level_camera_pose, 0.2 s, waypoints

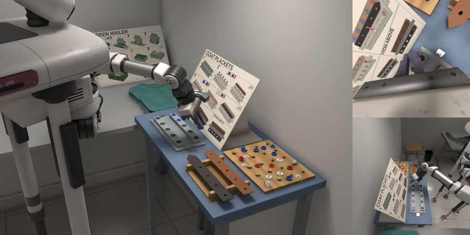R 87 664 1228, 43 89 13, -33 29 -90, 13. Camera 741, 0 46 89, 100 1 0
R522666557543589513467529410013

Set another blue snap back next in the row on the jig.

R529666546555582517490526404013
